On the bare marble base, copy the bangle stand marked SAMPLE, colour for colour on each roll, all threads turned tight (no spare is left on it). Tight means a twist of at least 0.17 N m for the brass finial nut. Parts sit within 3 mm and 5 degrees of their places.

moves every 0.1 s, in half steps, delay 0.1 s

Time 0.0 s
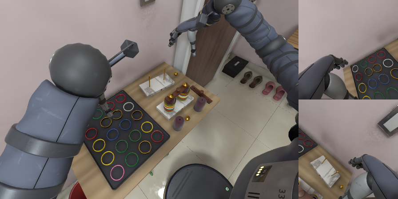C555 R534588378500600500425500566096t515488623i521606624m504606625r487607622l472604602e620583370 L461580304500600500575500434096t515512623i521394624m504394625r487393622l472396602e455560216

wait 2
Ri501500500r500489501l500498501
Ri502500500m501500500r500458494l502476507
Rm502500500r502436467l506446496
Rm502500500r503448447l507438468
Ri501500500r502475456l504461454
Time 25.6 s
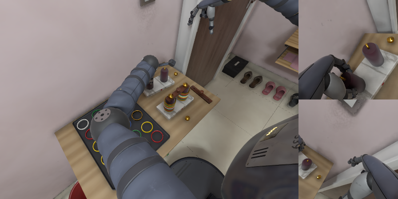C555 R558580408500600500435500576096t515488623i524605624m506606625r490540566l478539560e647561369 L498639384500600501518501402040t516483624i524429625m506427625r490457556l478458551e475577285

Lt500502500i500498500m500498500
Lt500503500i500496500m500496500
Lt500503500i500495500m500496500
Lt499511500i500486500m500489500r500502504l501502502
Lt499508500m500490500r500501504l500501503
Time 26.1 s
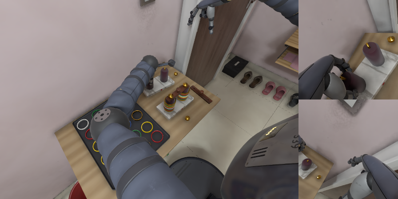C555 R558580408500600500435500576096t515488623i524605624m506606625r490540566l478539560e647561370 L498639384500600500518500402048t516487624i524424625m506423625r490457556l478458551e475577285

Lt499505500r500502507l501502506
Li500498500l500501503
L500494500t500499500r500500504
L500474500r500500502l500500502
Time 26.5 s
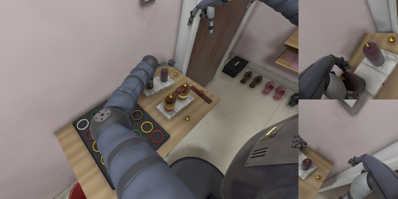C555 R558580408500600500435500576096t515488623i524605624m506606625r490540566l478539560e647561370 L498639384500600500518500402065t515494624i524413626m506414625r490460563l479460556e475577285

L500450496r500500502
L492432477501500498500
L482428455502500496500r500500501l500500502e445466466
L471456431501500492500
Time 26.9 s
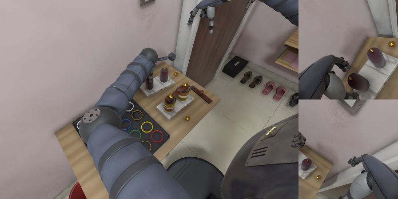C555 R558581409500600500435500576096t515488623i524605624m506606625r490540566l478539560e647561369 L497627381501600501518501402064t515493624i524414626m506414625r490459565l478460558e471573283

L464494411500500489500
L461528403500500489500l501501501
L463548408500500489500
L466560411500500489500e463528410
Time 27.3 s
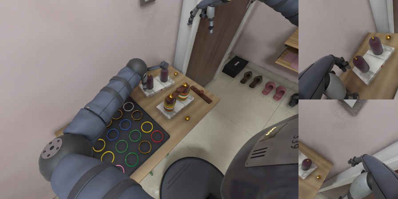C555 R558580408500600500435500576096t515488623i524605624m506606625r490540566l478539560e647561369 L489628362507600503519501402064t515493624i524414626m506414625r490459566l479461560e457573266

L468564417501500492500e470522413
L469566419501500492500
L470564422501500492500
L476550440501500494500
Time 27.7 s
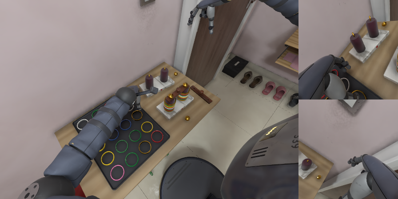C555 R558580408500600500435500576096t515488623i524605624m506606625r490540566l478539560e647561369 L483641344514599504519501402064t515493624i524414626m506414625r490459566l479461560e450579247

L485534459501500494500
L493518480
L498506495
hold
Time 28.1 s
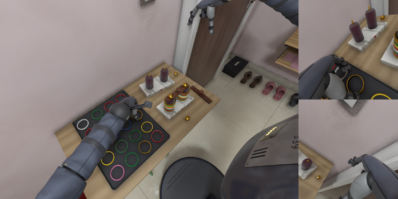C555 R558580408500600500435500576096t515488623i524605624m506606625r490540566l478539560e647561369 L480648337517598505519502402064t515493624i524414626m506414625r490459566l479461560e449582237

hold
L501514498
L503526499
L503532499
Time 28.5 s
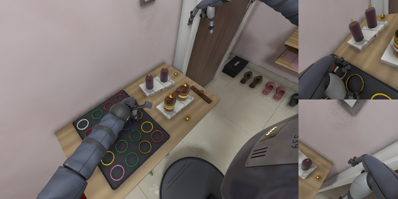C555 R558580408500600500435500576096t515488623i524605624m506606625r490540566l478539560e647561369 L480650337517598505519501402064t515493624i524414626m506414625r490459566l479461560e449582237

L500530500
L500528500
L501524498
L501512498
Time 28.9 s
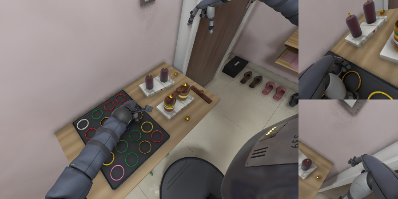C555 R558580408500600500435500576096t515488623i524605624m506606625r490540566l478539560e647561369 L480656337517598505519501402064t515493624i524414626m506414625r490459566l479461560e451585237

L501506498
L501506498497500501500
Lm501500501
hold
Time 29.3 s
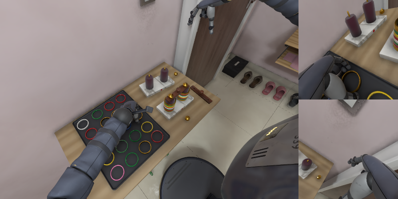C555 R558580408500600500435500576096t515488623i524605624m506606625r490540566l478539560e647561369 L480656337516599505519502402064t515493624i524414626m506414625r490459566l479461560e451586237

Lt500496500i500503500m500504501
L501504498t500488500i500511500m500512501
L501502498i500511500m500512500
Lt500489500i500512500m500512500
L502500496t500499499i499501499m500501499
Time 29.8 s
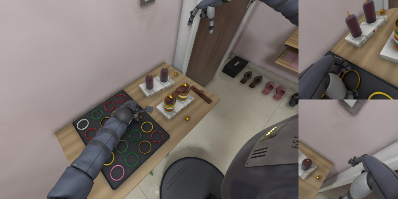C555 R558580408500600500435500576096t515488623i524605624m506606625r490540566l478539560e647561369 L480656337516599505519502402053t515488625i524420626m507419626r490459566l479461560e451586238

L502484496t501495499i499501499m500501499r500500498l500499498
L503462503r500500497l500500497e489478504
L516444524501498498500t501492500i499503500m500502500e492476523
L529442543499496497500t500493500r500500497l500500497
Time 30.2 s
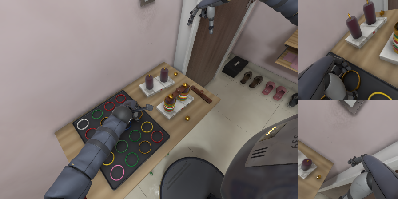C555 R558580408500600500435500576096t515488623i524605624m506606625r490540566l478539560e647561369 L481654337516599504519501402054t515488624i524420625m507419625r490459565l479461559e450584238

L539440560498494499500
L542440568498492499500i500504500m500503499r500500497
L545440572499490497500r499499498l500499498
L546440570499490497500
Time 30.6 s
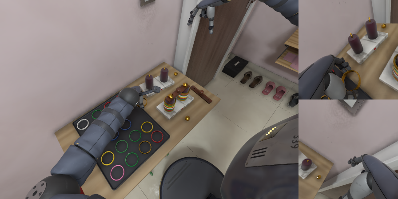C555 R558580408500600500435500576096t515488623i524605624m506606625r490540566l478539560e647561370 L488639349518598504523500403053t515487624i524419626m506419626r490460561l479461555e452581250

L548442571500492500500e530476578
L547446573500492500500
L549452578500490500500
L551460579501490498500
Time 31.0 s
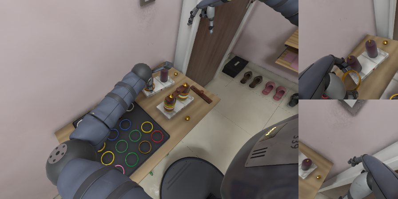C555 R558580408500600500435500576096t515488623i524605624m506606625r490540566l478539560e647561370 L497628363518598505529499404053t515488624i524420626m506419625r490459560l478460554e459577267

L554474582499490497500
L553486584498490499500e575482578
L554500582500490500500e581474576
L552512577503490499500e580470567
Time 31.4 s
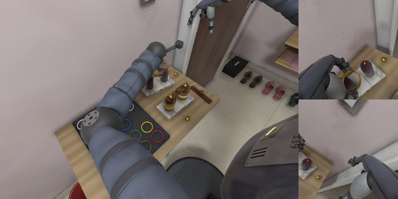C555 R558580408500600500435500576096t515488623i524605624m506606625r490540566l478539560e647561370 L510621383520598505537497407053t515488624i524420626m506419625r490459560l478460554e474574285

L539516560503492499500e571486548
L523514538502494501500
L510510517
hold
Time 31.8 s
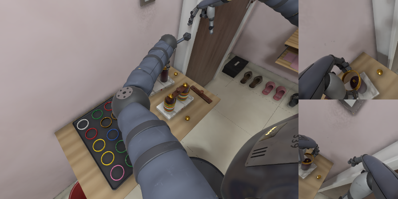C555 R559581409500600500435500576096t515488623i524605624m506606625r490540566l478539560e647561370 L519624396520598506542497409053t515488624i524420626m506419625r490459560l478460554e489570296

L498502499500500500500
hold
L500500500
L500502500
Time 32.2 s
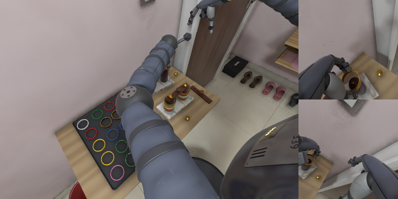C555 R558580408500600500435500576096t515488623i524605624m506606625r490540566l478539560e647561370 L520624397520598506543497410053t515488624i524420626m506419625r490459560l478460554e491570296

L501518498
L502536496
L502550496
L501560498
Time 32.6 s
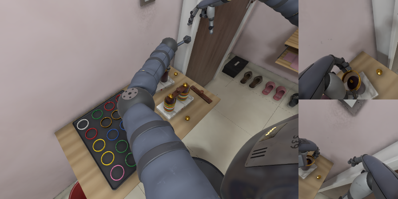C555 R558580408500600500435500576096t515488623i524605624m506606625r490540566l478539560e647561370 L520628397520598506543497410053t515488624i524420626m506419625r490459560l478460554e491572296

L500562500
L500562500
L501560498
L501554498
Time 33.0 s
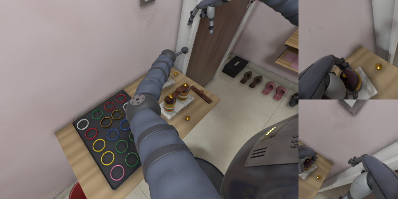C555 R558580408500600500435500576096t515488623i524605624m506606625r490540566l478539560e647561370 L520642397520598506543497410053t515488624i524420626m506419625r490459560l478460554e496579296

L498540499
L500526500
L500512500
hold
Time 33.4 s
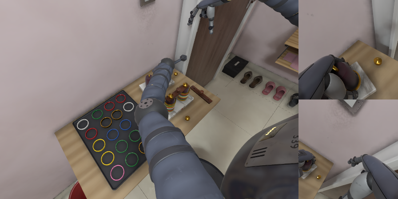C555 R558580408500600500435500576096t515488623i524605624m506606625r490540566l478539560e647561370 L520651397520598506543497410053t515488624i524420626m506419625r490459560l478460554e501583296

hold
Lt501496500i500502500m500502500
Lt500499500i500501500m500501500
Lt500501500i500499500m500499500
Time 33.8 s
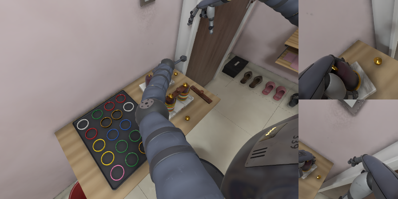C555 R558580408500600500435500576096t515488623i524605624m506606625r490540566l478539560e647561370 L520651397520598507543497410054t515488625i524420626m507419625r490459560l478460554e501583296

Lt500502500i500498500m500498500
Lt500503500i500496500m500496500
Lt500504500i500495500m500495500
Lt500503500m500495501
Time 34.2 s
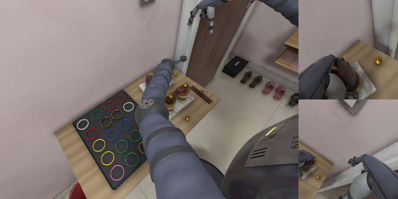C555 R558580408500600500435500576096t515488623i524605624m506606625r490540566l478539560e647561370 L520651397520598506543497410057t515490625i524418626m507418625r490459560l478460554e501583296

Li500498500m500494501
L500498500e497492503
L500478500m500494501
L499452502
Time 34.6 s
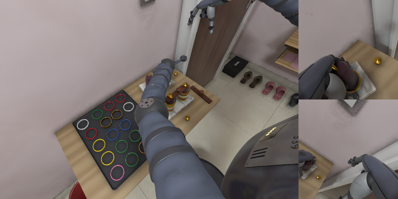C555 R558580408500600500435500576096t515488623i524605624m506606625r490540566l478539560e647561370 L520651396520598506543497410065t515493625i524414626m507413625r490459560l478460554e501583296

L497424501m500501500r500500502l500500502
L499406497r500500503l501502503
L494406484r500500503l501502503e449458493
L486422468499502502500r500500503l501501503e438462482
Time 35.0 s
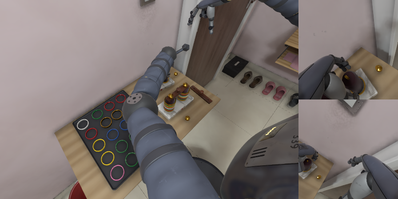C555 R558580408500600500435500576096t515488623i524605624m506606625r490540566l478539560e647561370 L520634396520598507543498410065t515493625i524414626m507413626r490459562l478461556e493577296

L471456440498502504500i499500500e424482465
L462486416498502506500r500500502e414500446
L455504407498502506500r500500502l500500501e417506436
L456512405498504506500l500500501e424506433
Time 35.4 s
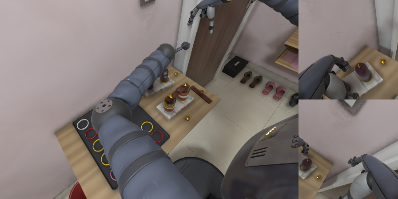C555 R558581408500600500435500576096t515488623i524605624m506606625r490540566l478539560e647561370 L513625382516599506542499409065t515493625i523414626m507413626r490459564l479461558e477572288

L458518406496504505500r500501501e432508430
L460524406496504505500e439508428
L460528406498502506500e447508427
L459530408498502506500e452508425
